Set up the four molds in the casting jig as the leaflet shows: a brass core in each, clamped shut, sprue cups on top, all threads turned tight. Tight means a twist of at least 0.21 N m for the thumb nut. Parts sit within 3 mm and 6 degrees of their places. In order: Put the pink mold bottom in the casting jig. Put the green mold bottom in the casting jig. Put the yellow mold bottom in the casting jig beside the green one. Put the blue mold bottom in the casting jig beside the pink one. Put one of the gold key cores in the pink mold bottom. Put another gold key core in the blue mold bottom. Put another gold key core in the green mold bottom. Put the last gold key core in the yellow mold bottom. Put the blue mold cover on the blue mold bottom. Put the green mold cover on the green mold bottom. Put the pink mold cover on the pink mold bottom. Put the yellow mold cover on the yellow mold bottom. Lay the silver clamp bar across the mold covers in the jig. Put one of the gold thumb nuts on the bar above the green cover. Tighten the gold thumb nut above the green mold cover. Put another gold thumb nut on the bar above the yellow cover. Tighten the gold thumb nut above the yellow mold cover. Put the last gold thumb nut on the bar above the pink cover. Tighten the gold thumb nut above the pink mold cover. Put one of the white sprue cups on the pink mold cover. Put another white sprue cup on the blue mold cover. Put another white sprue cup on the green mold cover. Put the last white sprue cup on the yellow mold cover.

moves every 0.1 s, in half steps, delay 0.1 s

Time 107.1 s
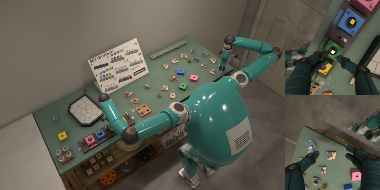C549 R631806579500600500458500409067t500457645i512542647m488542647e700761554 L429809466502600497411503546019t500519646i512483647m488483646e467754404

L583468551500498502500
L597482556
L603490557502498500500e485504519
L605492559
L601494559502498500500
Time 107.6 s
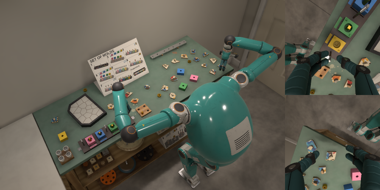C549 R631806579500600500458500409067t500457645i512542647m488542647e700761554 L454802479501600498411501545019t500519645i512483647m488483646e464754408

L599504556502498500500
L590516552502498500500
L564538536
L534558520
L514560507502500500500
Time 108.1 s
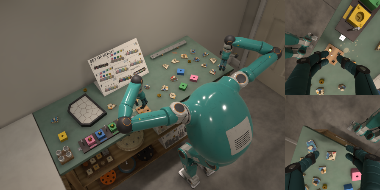C549 R631806579500600500458500409067t500457645i512542647m488542647e700761554 L476808492500600499410500544019t500519645i512483647m488483646e459752420

L502550502
L500528500
L500510500
hold
hold
